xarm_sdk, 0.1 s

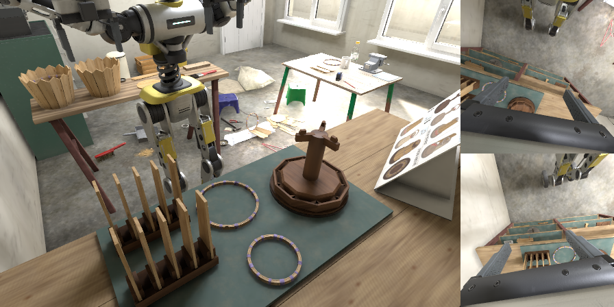R 289 -365 374, 0 0 -100, 0 100 0, 110. L 340 19 386, 0 0 -100, 0 100 0, 110. Base. Camera 1053 -560 568, -62 51 -59, 65 76 -1
right.set_servo_cartesian([288.8, -365.2, 374.5, -180.0, 0.0, -179.9])
right.set_gripper_position(850)
left.set_servo_cartesian([340.3, 19.0, 386.4, 179.9, 0.1, 180.0])
left.set_gripper_position(850)
base.move(0.0, 0.0, 0.0)

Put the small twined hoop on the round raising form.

right.set_servo_cartesian([289.5, -364.3, 374.7, -179.9, 0.0, -179.9])
left.set_servo_cartesian([340.7, 21.2, 386.4, 180.0, 0.0, 180.0])
base.move(2.8, 0.0, 5.1)
